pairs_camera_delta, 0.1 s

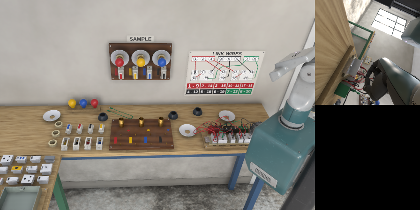R 480 123 1448, -87 -6 49, -45 53 -72, 0, tips 17 39 107, 19 53 109, 7 46 62, -10 44 56, -23 42 50. Base. Camera 1916, 3 -78 -63

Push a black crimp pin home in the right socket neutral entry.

position x=+3 y=+4 z=+3 rotation rx=+2.1 ry=-2.6 rz=+3.4 thumb thumb_x=+3 thumb_y=+15 thumb_z=-9 index index_x=+3 index_y=-15 index_z=-11 middle middle_x=+0 middle_y=+0 middle_z=-1 ring ring_x=+0 ring_y=+0 ring_z=-1 little little_x=+0 little_y=+0 little_z=+0 | base forward=+0 left=+0 turn_left=+0.0
